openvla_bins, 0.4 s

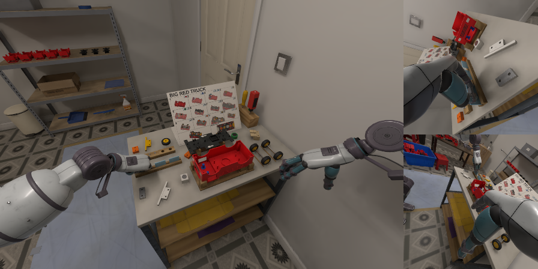R 370 163 579, 0 76 65, -95 -21 24, 119, tips 21 -14 152, 30 130 154, 6 130 154. L -274 158 740, -20 36 91, -92 26 -30, 8, tips 21 -36 153, 24 -75 155, 9 -55 82. Base. Camera 663, 0 -76 -66

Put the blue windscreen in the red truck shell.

128 128 128 128 128 128 255 128 128 128 128 128 128 128 128 128 153 94 99 127 101 106 0 128 128 128 128 128 128 128 127 127 128 128 128
